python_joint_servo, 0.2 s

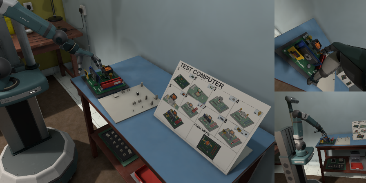R joints -64 1 130 9 -24, 263 413 115, 27 -1 -96, 13 99 2, 96, tips 15 -12 123, 21 104 125, 4 106 126. Torso joints 491. Base. Camera 1266 -18 735, -64 49 -59, 61 79 0
arm.servo_j([-1.111, 0.009, 2.263, 0.155, -0.414])
arm.gripper.move(0.096)
arm.move_thumb(0.015, -0.012, 0.123)
arm.move_index(0.021, 0.104, 0.125)
arm.move_middle(0.004, 0.106, 0.126)
torso.move(0.491)
base.move(0.000, 0.000, 0.000)

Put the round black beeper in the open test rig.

arm.servo_j([-1.112, 0.009, 2.263, 0.155, -0.413])
arm.move_index(0.021, 0.106, 0.124)
base.move(0.054, 0.000, 0.001)
